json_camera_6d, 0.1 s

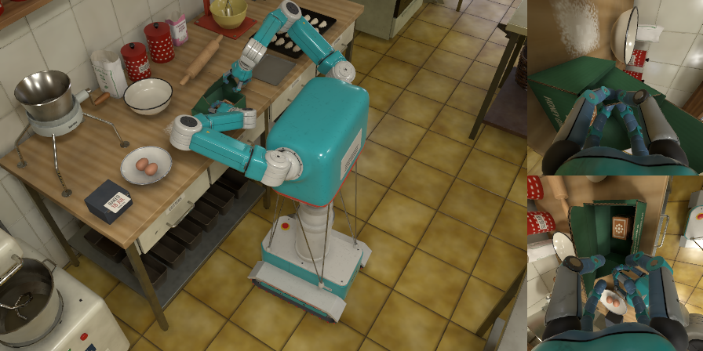R -115 -364 1904, -39 35 85, 9 93 -34, 42, tips 0 -28 123, 28 0 123, 0 28 123, -28 0 123. L -208 -264 1967, -69 -24 68, -69 -6 -72, 1, tips 0 7 122, 8 0 123, 0 -8 123, -8 0 123. Base. Camera 1446, -3 -65 -76
{"right": {"position": [-0.115, -0.364, 1.904], "rotation": [0.918, 0.052, 0.393, 0.094, 0.934, -0.344], "gripper": 0.042, "thumb": [0.000, -0.028, 0.123], "index": [0.028, 0.000, 0.123], "middle": [0.000, 0.028, 0.123], "ring": [-0.028, 0.000, 0.123]}, "left": {"position": [-0.208, -0.264, 1.967], "rotation": [-0.213, 0.969, 0.126, -0.689, -0.058, -0.722], "gripper": 0.001, "thumb": [0.000, 0.007, 0.122], "index": [0.008, 0.000, 0.123], "middle": [0.000, -0.008, 0.123], "ring": [-0.008, 0.000, 0.123]}, "base": [0.000, 0.000, 0.000]}

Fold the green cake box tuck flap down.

{"right": {"position": [-0.135, -0.373, 1.875], "rotation": [0.932, 0.038, 0.361, 0.107, 0.921, -0.375], "gripper": 0.042, "thumb": [0.000, -0.028, 0.123], "index": [0.028, 0.000, 0.123], "middle": [0.000, 0.028, 0.123], "ring": [-0.028, 0.000, 0.123]}, "left": {"position": [-0.208, -0.264, 1.968], "rotation": [-0.213, 0.969, 0.127, -0.691, -0.058, -0.720], "gripper": 0.000, "thumb": [0.000, -0.004, 0.116], "index": [-0.014, -0.001, 0.107], "middle": [-0.002, 0.015, 0.106], "ring": [0.014, -0.001, 0.107]}, "base": [0.000, 0.000, 0.000]}
